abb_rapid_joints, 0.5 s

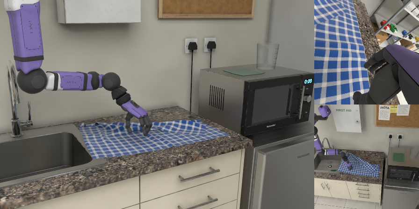R joints -15 -7 96 56 -55 0, 383 -47 972, -3 2 -100, 76 -65 -3, 56, tips 15 12 122, 21 83 123, 4 83 123, -13 84 120, -28 85 106. Torso joints 551. Base. Camera -180 -1162 1451, 49 83 -28, 86 -50 1
MoveAbsJ [-15.3,-6.8,96.3,56.0,-54.7,0.1], vmax, fine, tool0;
g_MoveTo 55.7;
Set_thumb [15.0,12.3,121.8];
Set_index [21.1,82.8,123.1];
Set_middle [3.9,83.2,123.0];
Set_ring [-12.7,83.7,119.6];
Set_little [-27.8,84.9,105.6];
Set_torso [550.9];
Set_base [0.0,0.0,0.0];

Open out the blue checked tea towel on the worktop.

MoveAbsJ [-15.4,-6.7,96.2,56.1,-54.6,0.1], vmax, fine, tool0;
g_MoveTo 56.1;
Set_thumb [15.1,12.1,121.7];
Set_index [21.1,83.1,123.0];
Set_middle [3.9,83.4,123.0];
Set_ring [-12.7,83.4,119.6];
Set_little [-27.7,84.7,106.0];
Set_base [32.1,0.1,0.0];
